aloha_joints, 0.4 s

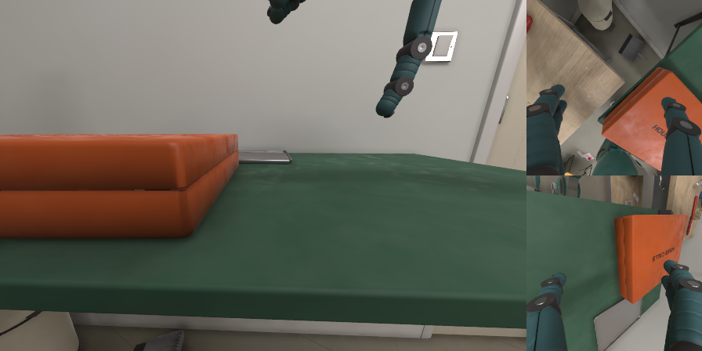R joints 100 62 -43 115 116 -76 -20, 403 -15 1057, -11 61 -78, -13 77 62, 126, tips 0 -76 145, 12 74 147, -12 74 147. L joints 122 112 -76 69 -83 116 -54, 372 631 1104, -1 0 -100, 76 -65 -1, 126, tips 0 75 146, 12 -74 147, -12 -74 147. Torso joints 404. Base. Head 12 14. Camera 190 19 981, 95 19 -25, 20 -98 0
[2.125, 1.947, -1.324, 1.204, -1.444, 2.028, -0.943, 1.00, 0.000, 0.075, 0.146, 0.012, -0.074, 0.147, -0.012, -0.074, 0.147, 1.745, 1.080, -0.750, 2.015, 2.019, -1.332, -0.352, 1.00, 0.000, -0.076, 0.145, 0.012, 0.074, 0.147, -0.012, 0.074, 0.147, 0.404, 0.000, 0.000, 0.000, 0.202, 0.248]

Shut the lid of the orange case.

[2.121, 1.945, -1.317, 1.201, -1.446, 2.031, -0.945, 1.00, 0.000, 0.075, 0.146, 0.012, -0.074, 0.146, -0.012, -0.074, 0.146, 1.755, 1.084, -0.749, 2.007, 2.022, -1.349, -0.357, 1.00, 0.000, -0.076, 0.145, 0.012, 0.075, 0.146, -0.012, 0.075, 0.146, 0.404, 0.000, 0.000, 0.000, 0.202, 0.248]
